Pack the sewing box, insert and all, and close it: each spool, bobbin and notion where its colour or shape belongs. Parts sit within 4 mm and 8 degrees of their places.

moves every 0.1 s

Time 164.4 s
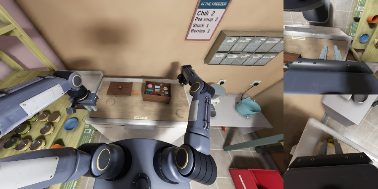C553 R597680409522597513552500415023e575601326 L425624312500600500400500505020e415538239 E502553

R490481492500503500500
R479474484500507500500
R470470477500511500500
R465470473500513500500
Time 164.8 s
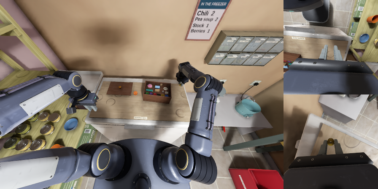C553 R588670402524597511542500409023e573588323 L425624312500600500400500505020e415538239 E502553

R464472472500513500500
R463472472500513500500
R462473472500513500500
R461473470500514501500
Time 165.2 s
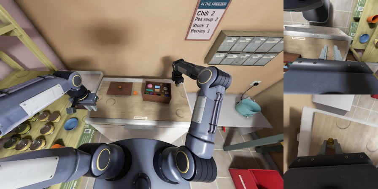C553 R572659391526596507524501403023e567571317 L425624312500600500400500505020e415538239 E502553

R461478470499514501500
R459484469499515500500
R457491468499515500500
R457497467500515500500
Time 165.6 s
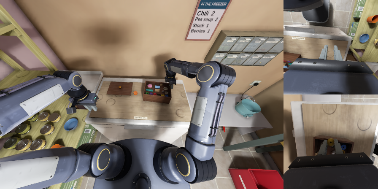C553 R558654380526597502506500400023e560561312 L425624312500600500400500505020e415538239 E502553

R460500469500515500500
R464502472500514500500
R472502478499510500500
R481502485499507501500
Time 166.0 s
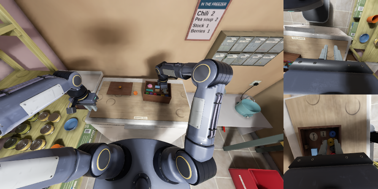C553 R542654369526596497487500401023e553557309 L425624312500600500400500505020e415538240 E502553

R491501492
hold
R500499499500500500500
R500499499
hold
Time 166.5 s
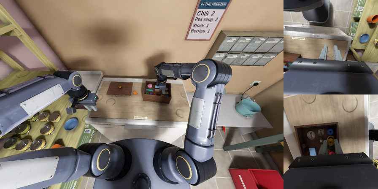C553 R540654368525597496484500401023e552557309 L425624312500600500400500505020e415538240 E502553

R500503499
R500509500
R501517500
R501522499
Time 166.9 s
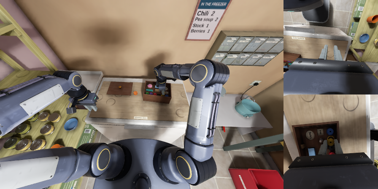C553 R540658368526597496484500401023e552558311 L425624312500600500400500505020e415538240 E502553

R500520499
R500514499
R500509499
R501507499
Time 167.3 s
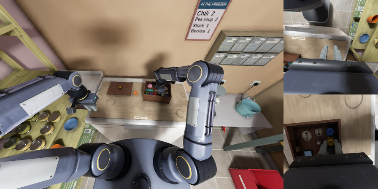C553 R540665368526597496484500401023e551561313 L425624312500600500400500505020e415538239 E502553

R501504499
hold
hold
R500501499501500500504
hold
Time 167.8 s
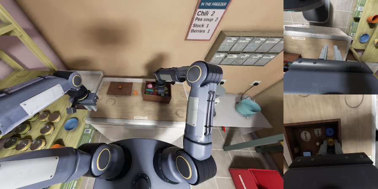C553 R540666368525597496484500401023e551562314 L425624312500600500400500505020e415538240 E502553

hold
R500501499500500500500
hold
hold
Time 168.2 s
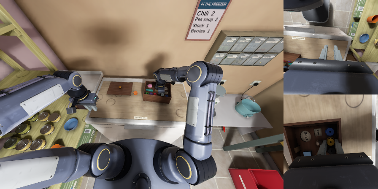C553 R540666368525597496484500401027e551562314 L425624312500600500400500505020e415538240 E502553

R501496499
R501489499
R501476499
R500462498
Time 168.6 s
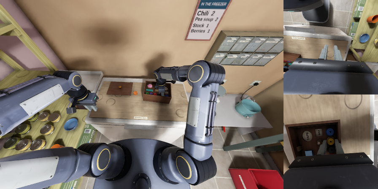C553 R540662368525597496484500401027e551560312 L425624312500600500400500505020e415538239 E502553

R503458493500504501500
R507465484500510502500
R511475476501515502500
R513481473501517503500
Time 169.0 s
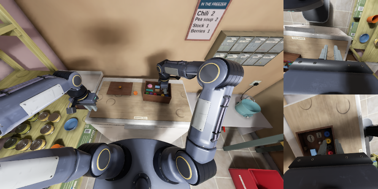C553 R542647362523597494472500404027e555552303 L425624312500600500400500505020e415538239 E502553

R513483471501518503500
R514483471501519503500
R513483471501519503500
R514483470501519503500
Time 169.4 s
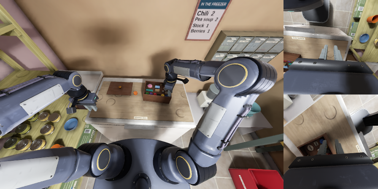C553 R547641352517598491451500413027e561545292 L425624312500600500400500505020e415538240 E502553

R514484471502519503500
R514483471502519503500
R513484472502518502500
R513486473502518502500
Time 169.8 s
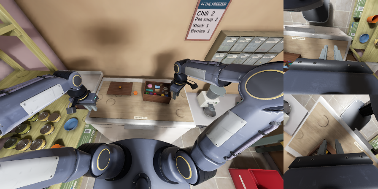C553 R552635341510599490430500429027e566539278 L425624313500600500400500505020e415538240 E502553

R512489473502518502500
R513490473502518502500
R514491472502518502500
R514492472503518502500
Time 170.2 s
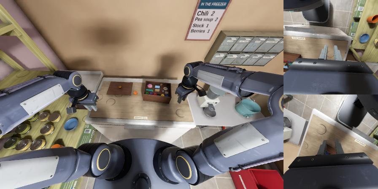C553 R558630328504600492412500452027e570537265 L425624313500600500400500505020e415538240 E502553

R514492471503519501500
R514492471503519501500
R514492471503519501500
R514492473503519501500
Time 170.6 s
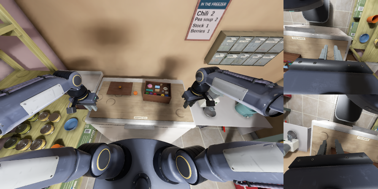C553 R564627317501600496403500477027e574537249 L425624313500600500400500505020e415538240 E502553

R513492474503518500500
R512493476502516500500
R509495481502512500500
R507496487501508500500
